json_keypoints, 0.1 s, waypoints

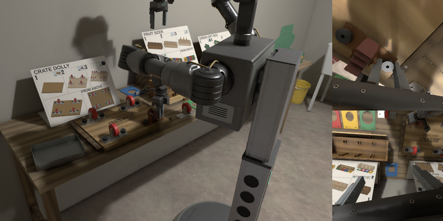R 582 -256 461, 0 0 -100, 0 100 0, 110. L 431 -51 43, 0 0 -100, 14 -99 0, 26. Base. Camera -216 1004 751, 44 -76 -48, -85 -52 4
{"right": {"points": [582.3, -256.3, 581.1, 582.3, -321.3, 461.1, 582.3, -191.3, 461.1]}, "left": {"points": [431.0, -51.6, 163.0, 434.0, -74.2, 43.0, 427.6, -28.7, 43.1]}, "base": [0.0, 0.0, 0.000]}

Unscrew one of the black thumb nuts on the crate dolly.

{"right": {"points": [582.4, -257.0, 580.0, 582.4, -322.0, 460.0, 582.3, -192.0, 460.1]}, "left": {"points": [431.4, -51.5, 163.0, 449.5, -59.4, 42.9, 412.8, -43.8, 43.0]}, "base": [-0.4, 0.0, 0.000]}
